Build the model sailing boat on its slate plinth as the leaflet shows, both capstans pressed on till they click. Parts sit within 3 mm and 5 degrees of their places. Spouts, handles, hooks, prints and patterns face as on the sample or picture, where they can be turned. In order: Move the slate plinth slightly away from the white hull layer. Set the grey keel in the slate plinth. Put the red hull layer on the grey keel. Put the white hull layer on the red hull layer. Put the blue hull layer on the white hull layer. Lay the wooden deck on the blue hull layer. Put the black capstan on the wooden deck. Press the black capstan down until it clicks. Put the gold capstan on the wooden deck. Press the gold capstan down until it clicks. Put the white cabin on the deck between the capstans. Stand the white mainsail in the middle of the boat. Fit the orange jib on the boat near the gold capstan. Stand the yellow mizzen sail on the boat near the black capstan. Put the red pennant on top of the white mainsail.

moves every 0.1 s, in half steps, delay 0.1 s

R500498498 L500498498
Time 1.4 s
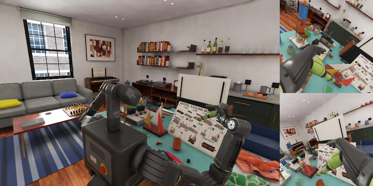C514 R596575434447541574562459567096t515488623i521606624m504606625r487607622l472604602e586639373 L485585533588547490494490401096t515512623i521394624m504394625r487393622l472396602e398622496

Rt500499499i500502499
Rt500492497i500509496m500505498r500503499
Rt499485492i500515491m500514492r500509495l499505497
Rt501480487i500522485m500517489r500515490l499511492
Rt501483486m500515487r500517488l498518484
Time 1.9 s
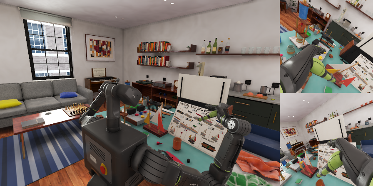C514 R596575434447541574562459567096t515481620i521612622m504611623r487610620l472605602e586639373 L485585533588547490494490401096t515512623i521394624m504394625r487393622l472396602e398622496

Rt499490491m500509492l499514487
Rt500495495i500505495m500508493r500508494
Rt500498497r500506495l499504495
Rt500499499r500504496l499503496
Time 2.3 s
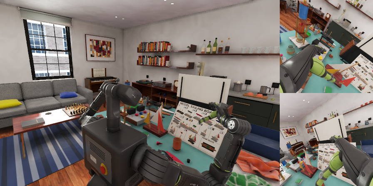C514 R596575434447541574562459567096t515464607i521628609m504627610r487627608l470622587e586639373 L485585533588547490494490401096t515512623i521394624m504394625r487393622l472396602e398622496

R500496498t500499499 L500494498
R500488498e500490500 L500486498e500488500
R500476498e500476500 L500474498e500476498
R499464496e498466500 L498462498e500466498
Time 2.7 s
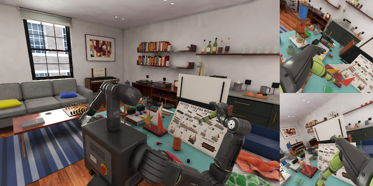C514 R596574434447541574562459567096t515464606i521630607m504630608r487631605l470623586e586638373 L485584533588547490494490401096t515512623i521394624m504394625r487393622l472396602e398621496

R499456496e500458500 L500456498e500458500
R500446498e504450501 L500448498e500452502
R500444498e506448501 L499444496e503450504
R500452498e502456500 L499452496e502456502
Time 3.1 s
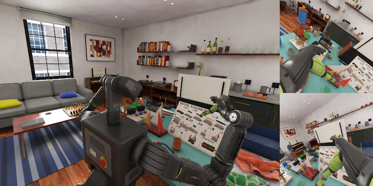C514 R596565434447541574562459567096t515463606i521630607m504630608r487631605l470623585e587628373 L485575533588547490494490401096t515512623i521394624m504394625r487393622l472396602e398611497

R500458498e500460500 L500456498e500460500
R498462498e498464500 L500460498e500462498
R497460496e498462500 L500458498e500460498
R499456496e500458500 L500456498e500458498
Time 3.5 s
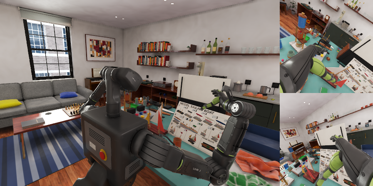C514 R596555434447541574562459567096t515463606i521630607m504630608r487631605l470623585e587619373 L485565533588547490494490401096t515512623i521394624m504394625r487393622l472396602e399602497

R499454496e500458500 L497454496e500458500
R500454498e500458500 L497454496e500458500
R500458498e500460500 L500456498e500458500
R500458498e500460500 L500458498e500460500
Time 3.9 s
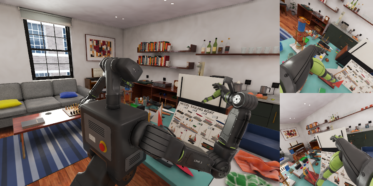C514 R596546434447541574562459567096t515463606i521630607m504630608r487631605l470623585e587609373 L485556533588547490494490401096t515512623i521394624m504394625r487393622l472396602e399593497

R499460496e500462500 L500460498e500462500
R499462496e498464500 L499462496e500464500
R499460496e500462500 L499460496e500462500
R498458498e500462500 L500458498e500460500
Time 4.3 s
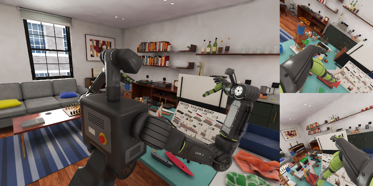C514 R596537434447541574562459567096t515463606i521630607m504630608r487631605l470623585e587601373 L485547533588547490494490401096t515512623i521394624m504394625r487393622l472396602e398584497

R498460498e500462500 L500458498e500460500
R500466498e496466499 L497464496e500466498
R499474496e494476499 L497474496e497474494
R499486496 L500488498
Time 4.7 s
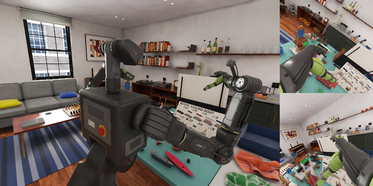C514 R596529434447541574562459567096t515463606i521630607m504630608r487631605l470623585e587593373 L485539533588547490494490401096t515512623i521394624m504394625r487393622l472396602e398576497

hold
hold
hold
hold
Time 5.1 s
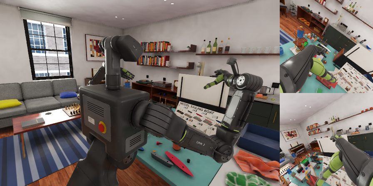C514 R596528434447541574562459567096t515463606i521630607m504630608r487631605l470623585e586591373 L485538533588547490494490401096t515512623i521394624m504394625r487393622l472396602e398574496

hold
B500501500
B500503500
B500507500
B500511500
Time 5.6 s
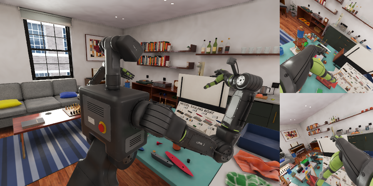C514 R596528434447541574562459567096t515463606i521630607m504630608r487631605l470623585e586591373 L485538533588547490494490401096t515512623i521394624m504394625r487393622l472396602e398574497

B499514500
B499517500
B499520501
B500523501
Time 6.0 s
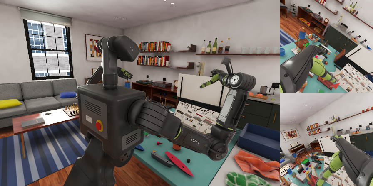C514 R591528438447541574562459567096t515463606i521630607m504630608r487631605l470623585e581591377 L480538537588547490494490401096t515512623i521394624m504394625r487393622l472396602e393574500

B500526500
B499528500
B499531500
B499535501
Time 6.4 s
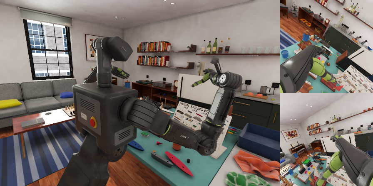C514 R583528445447541574562459567096t515463606i521630607m504630608r487631605l470623585e573591384 L472538544588547490494490401096t515512623i521394624m504394625r487393622l472396602e385574507

B499538501
B499540501
B499542500
B499546500
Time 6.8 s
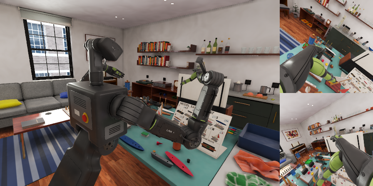C514 R570528456446541574561459567096t515463606i521630607m504630608r487631605l470623585e561591395 L459538555588547490495490401096t515512623i521394624m504394625r487393622l472396602e372574517

B498548500
B498551501
B499552501
B499554501
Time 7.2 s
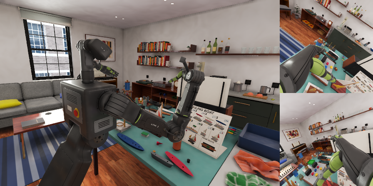C514 R554528469446541574561459567096t515463606i521630607m504630608r487631605l470623585e544591408 L443538568588547491495490401096t515512623i521394624m504394625r487393622l472396602e356574531

B498556501
B498559501
B498559501
B498561501
